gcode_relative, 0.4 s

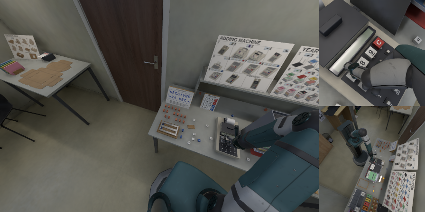R 489 -2 58, 4 56 -83, 36 -78 -51, 0, tips 64 45 113, 20 40 118, 6 38 105. Base. Camera -4 218 851, 46 37 -81, 62 -79 0

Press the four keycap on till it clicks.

G91 G1 X-0.3 Y-0.2 Z2.3 A0.1 B0.5 C0.0 S0.0
M100 (index) 0.4 1.7 0.9
